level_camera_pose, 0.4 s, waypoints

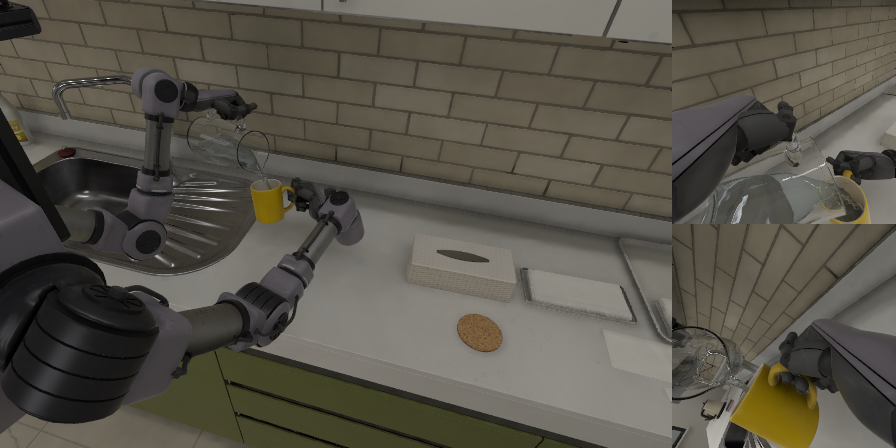R -129 592 839, -98 0 19, 19 13 97, 0, tips 34 85 85, 20 30 90, 5 24 80, -11 37 54, -27 36 55. L -213 437 880, 53 85 -2, -52 30 -80, 0, tips 48 -86 84, 22 -45 71, 5 -45 61, -12 -44 56, -28 -42 56. Base. Camera 749, 2 64 77, 100 -3 0
R468648460402500519519513597000t500500500i500500500m500500500r500500500l500500500 L447609470553585498448530420000t500500500i500500500m500500500r500500500l500500500 B500500500

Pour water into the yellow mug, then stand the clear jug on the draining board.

Rt496493505i500498493m500502496r500498506 L447608470552586498447530420000t495497499i500499495m500498496r500499497l500499499
